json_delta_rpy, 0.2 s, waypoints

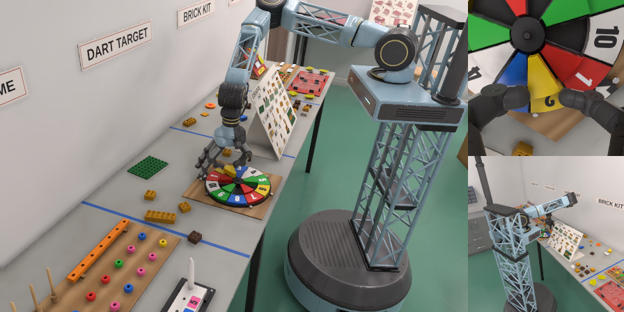R 647 198 48, 0 4 -100, 97 25 1, 31, tips 0 -30 158, 30 105 171, 0 24 160, -30 107 171. Base. Camera 674 1365 826, -3 -85 -53, -100 0 6

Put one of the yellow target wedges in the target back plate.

{"arm": {"position": {"x": -0.7, "y": 0.6, "z": -6.2}, "grip": 0.10, "thumb": {"thumb_x": 0.0, "thumb_y": 2.7, "thumb_z": -1.0}, "index": {"index_x": 0.0, "index_y": 0.9, "index_z": -0.1}, "middle": {"middle_x": 0.0, "middle_y": -3.5, "middle_z": -1.6}, "ring": {"ring_x": 0.0, "ring_y": -0.1, "ring_z": 0.1}}}
